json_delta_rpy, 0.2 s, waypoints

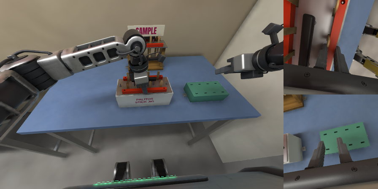R 416 -361 206, 65 0 -76, 0 -100 0, 28. L 417 -41 120, 1 -18 -98, -100 0 -1, 15. Base. Head -4 50. Camera 117 -5 442, 64 -4 -77, -7 -100 0

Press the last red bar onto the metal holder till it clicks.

{"right": {"position": {"x": 0.7, "y": 0.9, "z": 1.1}, "rotation": {"roll": -0.1, "pitch": 0.3, "yaw": -0.1}}, "left": {"position": {"x": 0.0, "y": -0.1, "z": 4.0}, "rotation": {"roll": 0.1, "pitch": 0.2, "yaw": 0.9}, "grip": 0.00}}
